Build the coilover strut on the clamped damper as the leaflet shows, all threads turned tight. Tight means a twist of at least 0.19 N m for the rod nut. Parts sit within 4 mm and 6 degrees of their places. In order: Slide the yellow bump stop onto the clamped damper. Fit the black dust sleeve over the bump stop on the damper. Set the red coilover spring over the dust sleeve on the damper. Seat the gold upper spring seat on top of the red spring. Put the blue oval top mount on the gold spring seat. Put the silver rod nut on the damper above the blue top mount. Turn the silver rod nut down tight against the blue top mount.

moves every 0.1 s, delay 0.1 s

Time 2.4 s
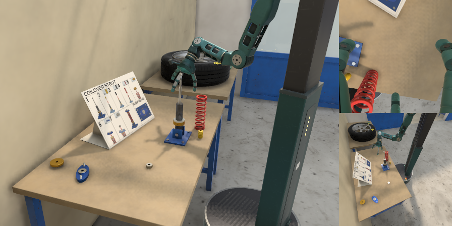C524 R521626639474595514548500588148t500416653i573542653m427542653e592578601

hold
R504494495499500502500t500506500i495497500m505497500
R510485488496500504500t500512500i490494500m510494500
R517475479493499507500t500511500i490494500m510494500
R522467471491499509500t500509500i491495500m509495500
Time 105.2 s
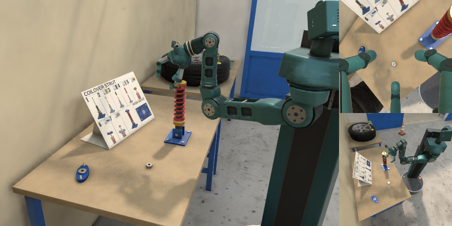C524 R503591545455587522589546499078t500453652i541523652m459524652e551617524

R492521446502493505500
R493522447502492503500
R494523448501492502500
R496524448500492501500
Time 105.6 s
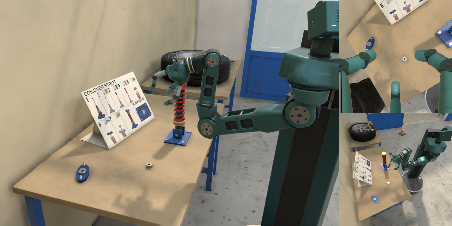C524 R499600523447583521585552510078t500453652i541523652m459524652e547629509

R496525448500491500500
R496524449500491499500
R496523449499490499500
R497522449499490499500
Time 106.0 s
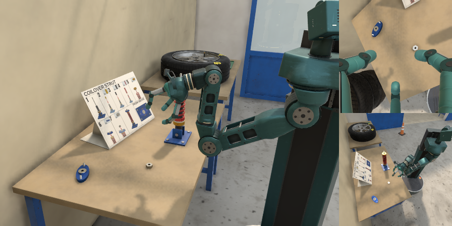C524 R496610501445582514583552520078t500453652i541523652m459524652e548638493

R497522448499489499500
R497521448499489499500
R497520450498488499500
R497518455498489499500
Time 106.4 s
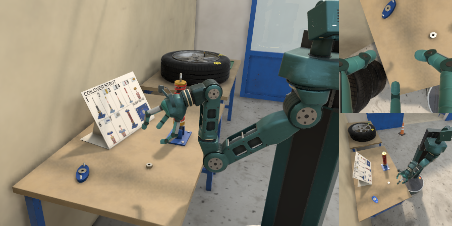C524 R494619480445583505580551532078t500453652i541523652m459524652e551646480

R498514465498491499500
R499509476498494499500
R500504489
hold
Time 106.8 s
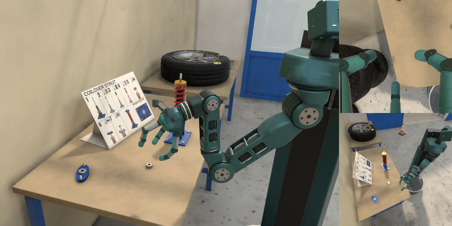C524 R493624466446584496576551540078t500453652i541523652m459524652e554649475

hold
hold
hold
hold
R499500501
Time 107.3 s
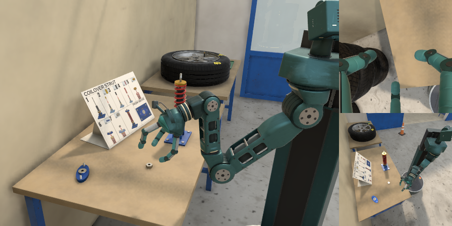C524 R493624466446584496576551539078t500453652i541523652m459524652e554649475

hold
hold
hold
B501500498
B503500491
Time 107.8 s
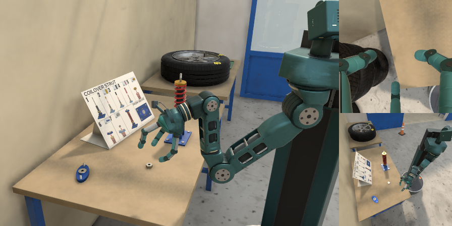C524 R493624466446584496576551539078t500453652i541523652m459524652e554649476

B506500480
B510500467
B515499456
R500501501 B519499445
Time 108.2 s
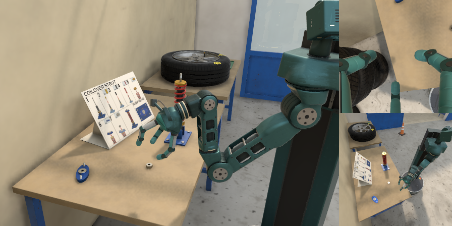C524 R489624473446584500579551534078t500453652i541523652m459524652e550649479

B521499437
B523499430
R500499501 B525498423
B527498419
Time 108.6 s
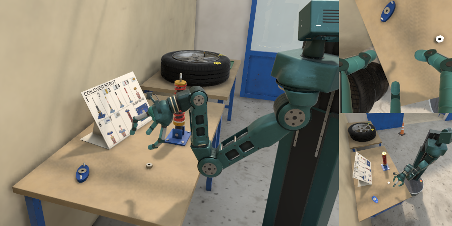C524 R482624494447584510584551519078t500453652i541523652m459524652e543649489

B527498418
B527498419
B527498420
B526498424
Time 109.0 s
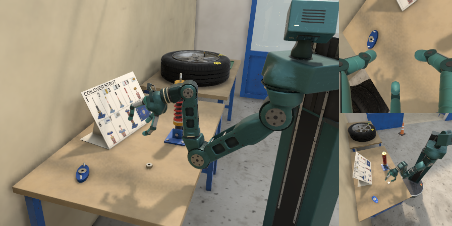C524 R478624521450584522586551499078t500453652i541523652m459524652e536649502

B523498431
B520498437
B517499448
B515499458
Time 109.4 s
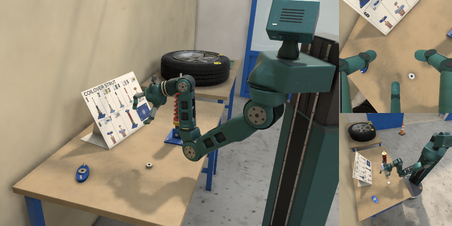C524 R480624544456584531584551482078t500453652i541523652m459524652e534649513

R500500499 B511499469
B507499480
R500500499 B502500492
R501499499
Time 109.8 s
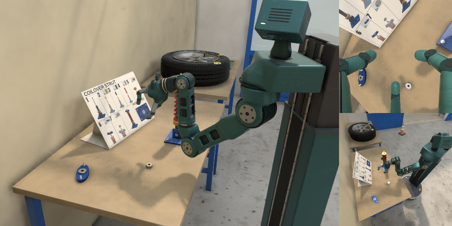C524 R482624553458584534583551476078t500453652i541523652m459524652e533649517

hold
hold
hold
R490504492500497499500
